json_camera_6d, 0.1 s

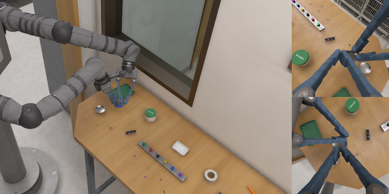R -153 11 1677, 24 55 80, 38 70 -60, 5. L -107 23 1701, -12 99 5, -99 -13 1, 0. Camera 1386, 8 -67 -74
{"right": {"position": [-0.153, 0.011, 1.677], "rotation": [0.892, -0.451, 0.042, 0.384, 0.703, -0.598], "gripper": 0.005}, "left": {"position": [-0.107, 0.023, 1.701], "rotation": [-0.015, 0.048, -0.999, -0.992, -0.126, 0.009], "gripper": 0.000}}

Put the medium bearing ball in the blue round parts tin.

{"right": {"position": [-0.147, 0.017, 1.686], "rotation": [0.890, -0.454, 0.039, 0.384, 0.702, -0.599], "gripper": 0.007}, "left": {"position": [-0.108, 0.023, 1.701], "rotation": [-0.017, 0.047, -0.999, -0.992, -0.127, 0.011], "gripper": 0.000}}
